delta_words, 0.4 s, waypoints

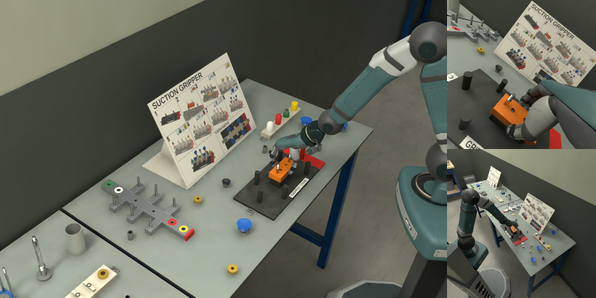R 239 1026 1215, -5 99 -10, -82 1 57, 39, tips 16 19 124, 20 73 125, 5 73 124. Base. Camera 1906, 3 62 78, 100 -5 0

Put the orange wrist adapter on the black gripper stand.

R right 1 away 1 tipaway 0 open 25t500484499i500518499m500516500
